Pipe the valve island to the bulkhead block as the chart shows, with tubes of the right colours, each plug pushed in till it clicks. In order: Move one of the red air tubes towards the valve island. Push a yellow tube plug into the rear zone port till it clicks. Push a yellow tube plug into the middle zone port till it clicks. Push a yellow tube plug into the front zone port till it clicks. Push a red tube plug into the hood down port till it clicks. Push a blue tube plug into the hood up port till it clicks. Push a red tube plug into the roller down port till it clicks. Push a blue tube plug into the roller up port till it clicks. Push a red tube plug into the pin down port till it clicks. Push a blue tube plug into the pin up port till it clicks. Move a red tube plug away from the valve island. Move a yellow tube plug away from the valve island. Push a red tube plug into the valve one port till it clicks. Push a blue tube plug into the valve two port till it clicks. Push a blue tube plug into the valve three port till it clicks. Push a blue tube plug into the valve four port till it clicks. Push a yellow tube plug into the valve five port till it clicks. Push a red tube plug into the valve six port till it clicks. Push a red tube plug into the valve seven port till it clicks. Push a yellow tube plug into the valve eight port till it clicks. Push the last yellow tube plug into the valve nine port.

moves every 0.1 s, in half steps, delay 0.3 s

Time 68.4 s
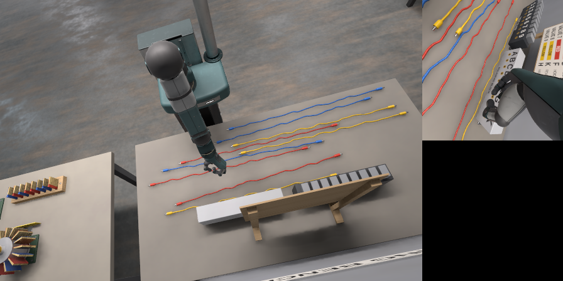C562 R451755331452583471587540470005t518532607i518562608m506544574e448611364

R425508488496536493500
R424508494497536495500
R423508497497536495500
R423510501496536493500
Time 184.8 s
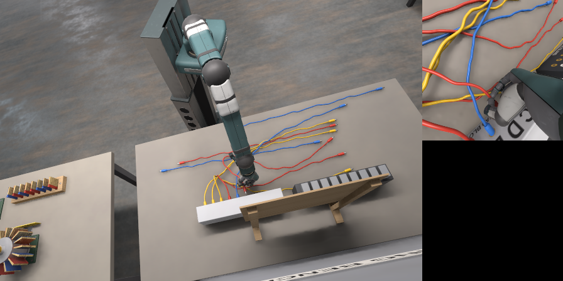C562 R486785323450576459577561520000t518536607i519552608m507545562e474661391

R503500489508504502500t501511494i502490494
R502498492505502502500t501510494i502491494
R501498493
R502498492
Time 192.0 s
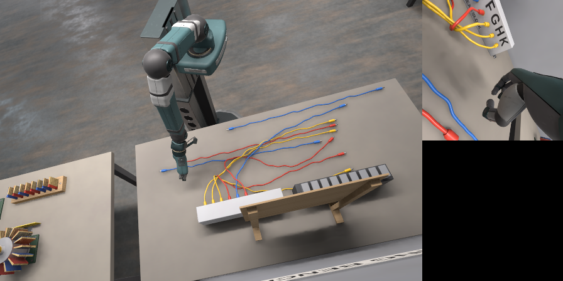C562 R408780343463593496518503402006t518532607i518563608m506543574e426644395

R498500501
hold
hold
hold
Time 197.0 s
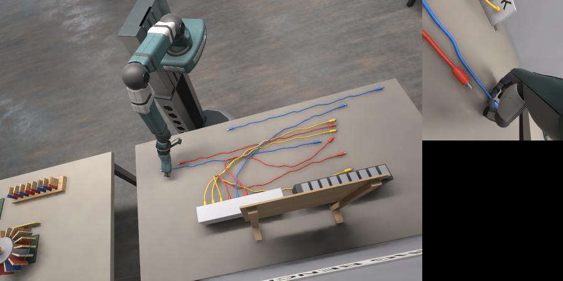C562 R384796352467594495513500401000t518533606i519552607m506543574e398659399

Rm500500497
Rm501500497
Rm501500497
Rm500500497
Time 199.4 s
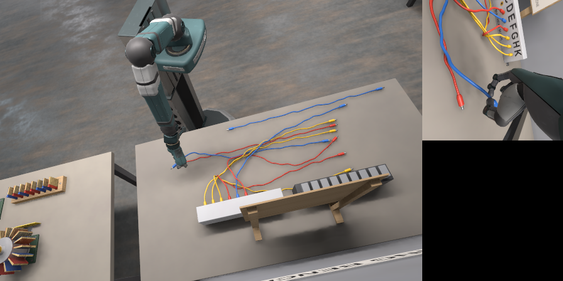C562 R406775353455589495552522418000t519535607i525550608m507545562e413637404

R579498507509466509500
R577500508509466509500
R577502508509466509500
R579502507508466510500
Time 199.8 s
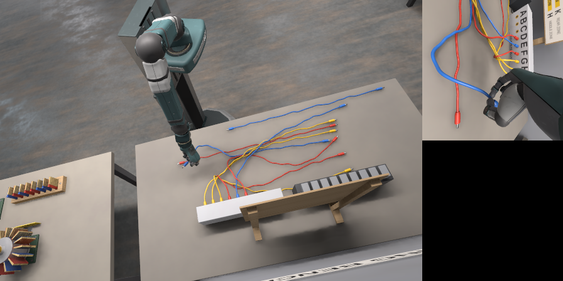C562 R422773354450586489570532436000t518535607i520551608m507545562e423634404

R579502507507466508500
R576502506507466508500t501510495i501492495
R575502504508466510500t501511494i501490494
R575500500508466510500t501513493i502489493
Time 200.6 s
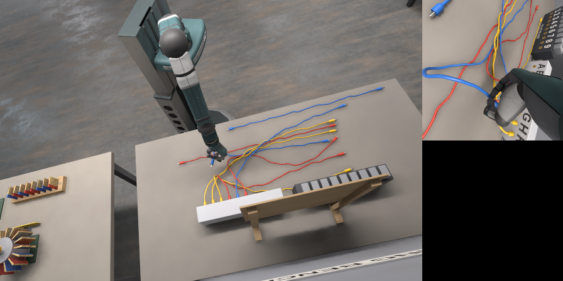C562 R453774355449581472586548482000t518535607i519551608m507545562e443636407

R562500489505468509500i503486490
R552500487505474509500
R539500488506480506500
R528500489503486505500
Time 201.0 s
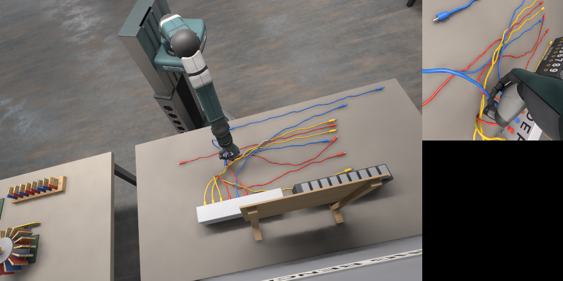C562 R468774353451579463584555506000t518536607i519551608m507545562e452639408

R517500493501490502500
hold
R501500502500500500500t502514492i503488492
R500500500t501510495i502491495
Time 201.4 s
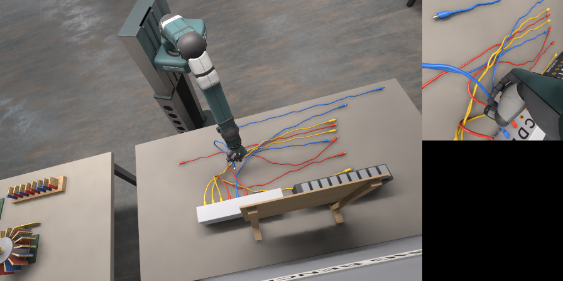C562 R476774350453578459579558519000t518536607i519551608m507545562e456643408

Rt500508496i501493496
hold
hold
B507500500
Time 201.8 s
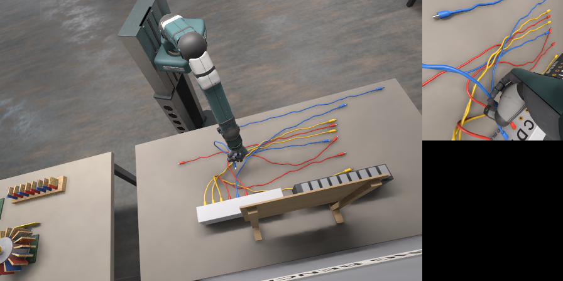C562 R476774350453578459579558520000t518535607i519551608m507545562e457643408

B521500500
B535500500
B538500500
B530500500
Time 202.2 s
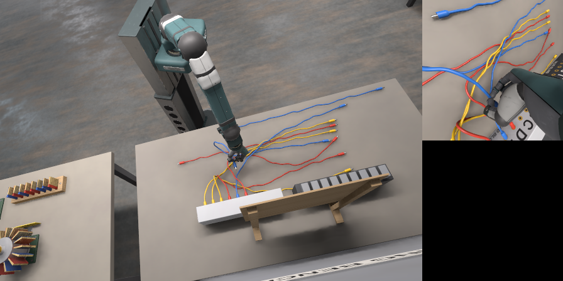C562 R477774350454578458579557520000t518535607i520551608m507545562e457643408

B515500500
hold
hold
hold
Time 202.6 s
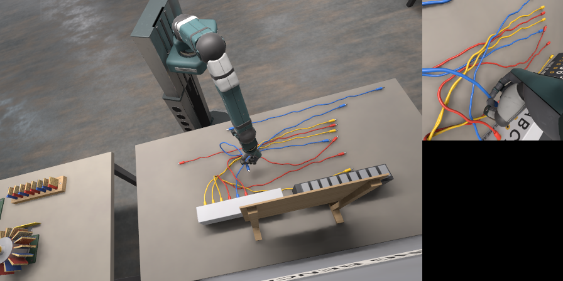C562 R492774346453578459579558520000t518535607i520551608m507545562e471643404

hold
hold
hold
hold
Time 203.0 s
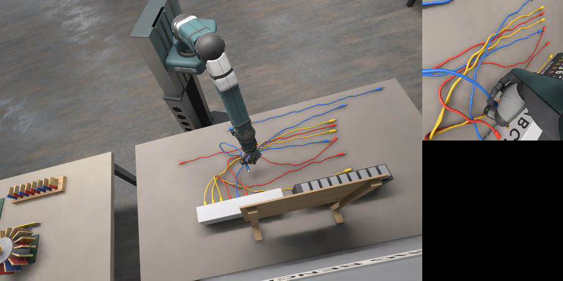C562 R492774346453578459579558520000t518535607i520551608m507545562e472643404

hold
R502508495
R504516486500498500500
R506524478
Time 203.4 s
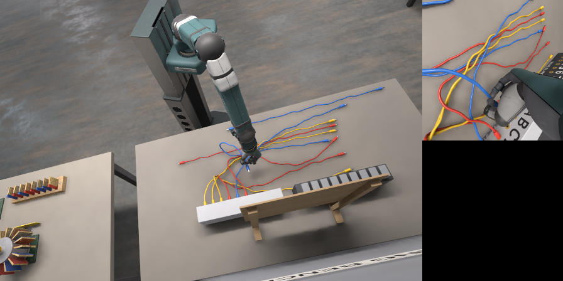C562 R492774346453578458579558520000t518535607i520551608m507545562e472643404

R509530470500498500500t500509495i501492495
R513536457t501511494i502491494
R513536445t501512493i502489493
R511528446500500500500t501514492i501488492
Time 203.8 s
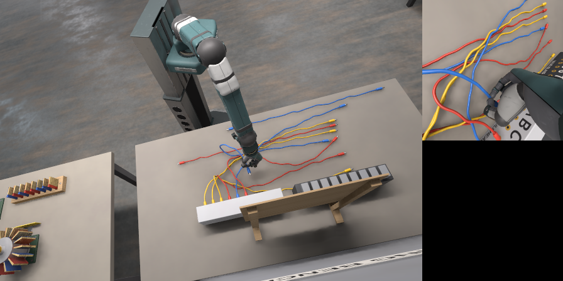C562 R493778342454578458579558521000t518535607i520551608m507545562e472647403

R511516453t502515491i503487491
R508506461t502517490i503486490
R506502469497502499500
R505502477
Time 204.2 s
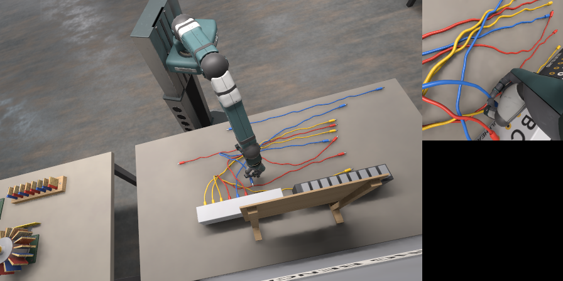C562 R495785331453578458578558521000t518535607i519551608m507545562e473660399

R503502485
R501500493
Rt501515491i502487491
Rt501510494i502491494
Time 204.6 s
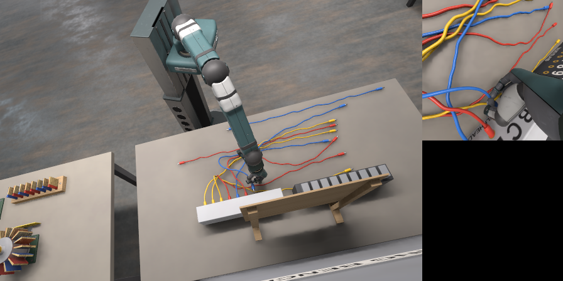C562 R496785325453578458579558520000t518536607i519551608m507545562e472667398

Rt500508495i501493495
hold
hold
hold
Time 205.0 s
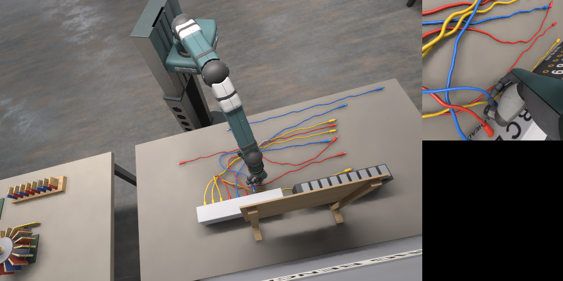C562 R496785325453578458579558520000t518535607i519551608m507545562e472668397

hold
Ri498493496
hold
hold
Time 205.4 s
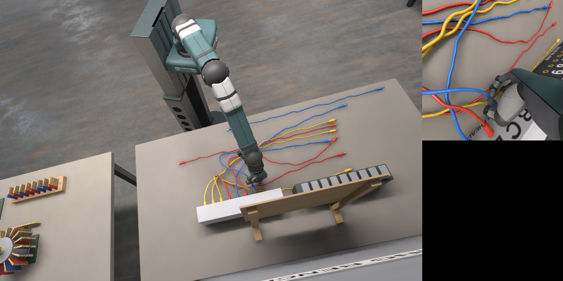C562 R496785325453578458579558520000t519535607i522551608m507545562e472668397

Ri497494496
hold
hold
Ri500493495
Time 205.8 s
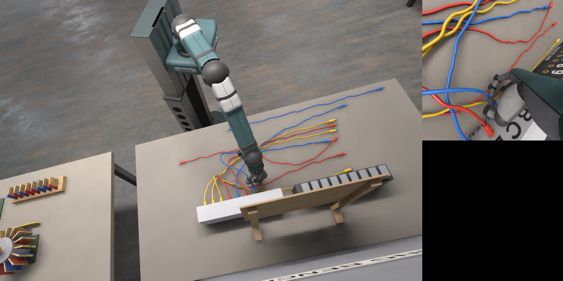C562 R496785325453578458579558520000t519535607i524550608m507545562e472668397

hold
hold
hold
hold
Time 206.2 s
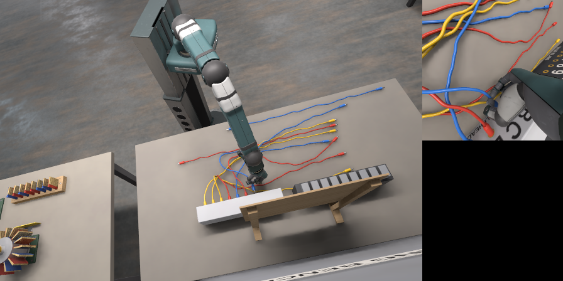C562 R496785325453578458579558520000t518535607i519551608m507545562e472668397

hold
hold
R501500497500504500500
R501498493499506498500
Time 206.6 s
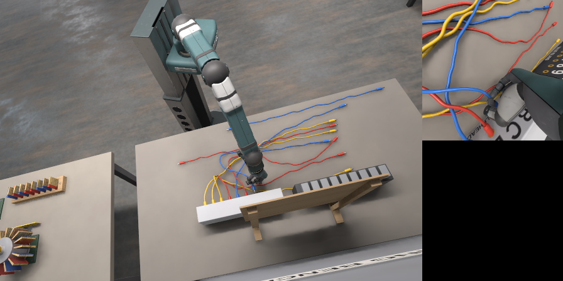C562 R496785325453578458579558520000t518535607i519551608m507545562e472668397

R501498490498508496500
R503498489498508496500
R502500492498506496500
R501500493499506498500
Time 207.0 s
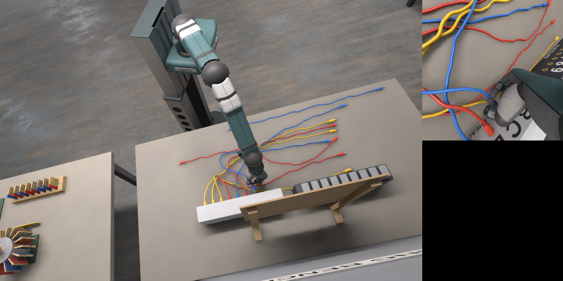C562 R496785324453578459580558517000t518535607i519551608m507545562e472668397

R501498493
R502498492
R502500492
R501500493
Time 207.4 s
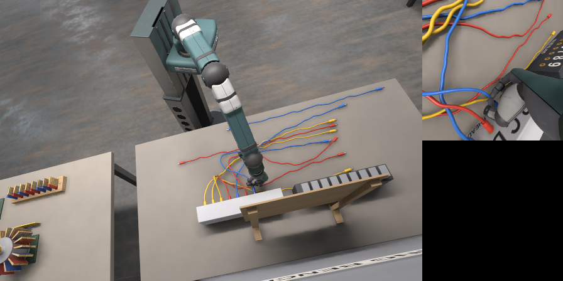C562 R497785322452578461581557513000t518535607i519551608m507545562e472670397

R501500493
R502500492
hold
R500498496t501511495i502491495
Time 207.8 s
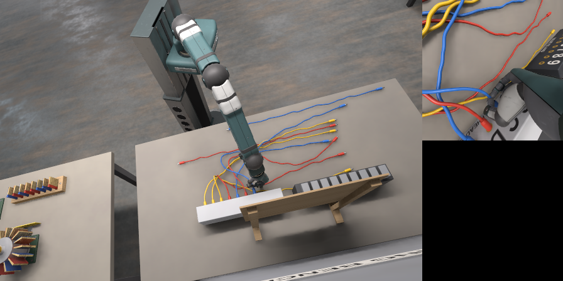C562 R497785320452578461581557513000t518535607i519551608m507545562e472672397

Rt501512494i502490494
Rt501513493i502489493
Rt501517491i503486491
R502500492t502521487i504482487
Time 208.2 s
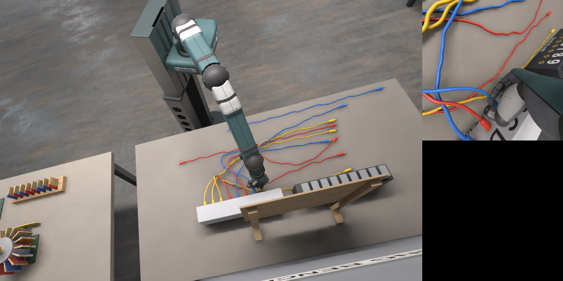C562 R497785320452578461581557513000t518535607i519551608m507545562e472673397

R502500487t502522486i504482486
R503498485
R503498485
R504496482
R504496477497500499500
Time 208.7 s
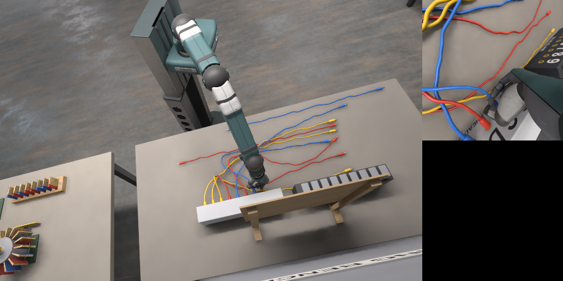C562 R497785319452578461581557513000t518536607i519551608m507545562e472674397

R504496475
R505496477
hold
R506494481
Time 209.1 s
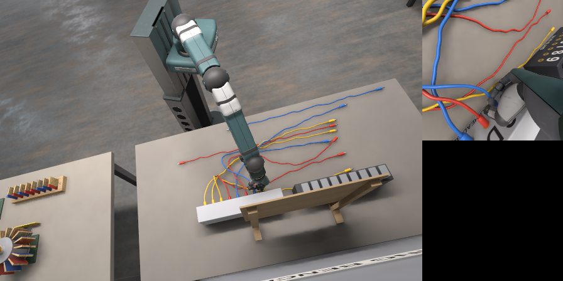C562 R498785317452578461581557513000t518536607i519551607m507545562e471676397

R505496488
R504496498
R501498506
R500498512
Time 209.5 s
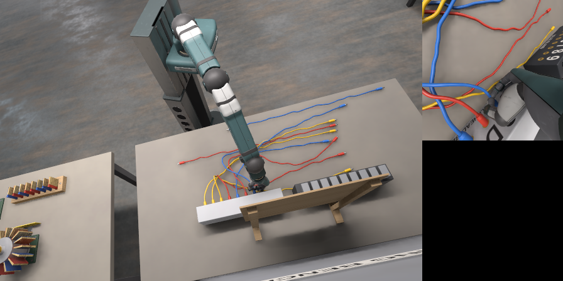C562 R498785317452578461581557513000t518536607i519550607m507545562e471678397

R499498510
Rt502519487i504483487
Rt502520487
Rt503521486i505482486
